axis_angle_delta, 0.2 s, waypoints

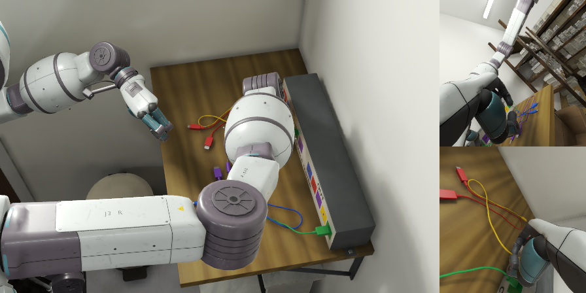R 740 236 41, 44 -17 -88, 0 98 -19, 0, tips 25 48 132, 28 64 135, 9 53 86. L 419 185 116, 43 -50 -76, -26 73 -63, 6, tips 24 -39 133, 26 -77 135, 9 -55 93. Base. Camera 418 -640 1205, 10 58 -81, 98 -18 -1

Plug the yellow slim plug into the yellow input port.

right position: 1.1 -0.1 0.0; rotation: -0.42 -0.08 -0.91 0.1; thumb: 0.2 1.6 -0.8; index: 0.3 -1.5 -0.9; middle: 0.0 0.0 -0.4
left position: 0.1 0.0 -0.1; rotation: -0.02 1.00 -0.08 0.1; gripper: 0.6; thumb: 0.0 0.0 0.0; index: 0.0 0.0 0.1; middle: 0.0 0.0 0.0
base: 0.0 0.0 0.0
